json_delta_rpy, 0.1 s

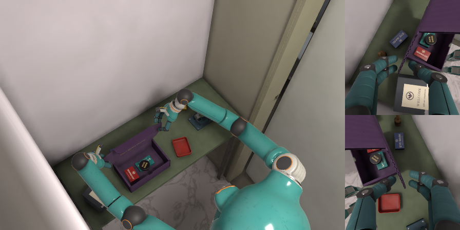R 624 -120 179, 28 40 -87, 85 -52 4, 27, tips 0 -22 145, 12 22 146, -12 21 146. L 675 183 175, 13 -47 -87, -98 -21 -3, 23, tips 0 21 146, 12 -18 147, -12 -18 147. Base. Camera 13 509 1660, 34 -41 -85, -73 -68 3

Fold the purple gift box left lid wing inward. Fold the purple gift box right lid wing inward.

{"right": {"grip": 0.16, "thumb": {"thumb_x": 0.0, "thumb_y": 1.3, "thumb_z": 0.0}, "index": {"index_x": 0.0, "index_y": -1.2, "index_z": 0.0}}, "left": {"grip": 0.10, "thumb": {"thumb_x": 0.0, "thumb_y": -1.6, "thumb_z": 0.0}, "index": {"index_x": 0.0, "index_y": 1.9, "index_z": 0.0}, "middle": {"middle_x": 0.0, "middle_y": 1.9, "middle_z": 0.0}}}
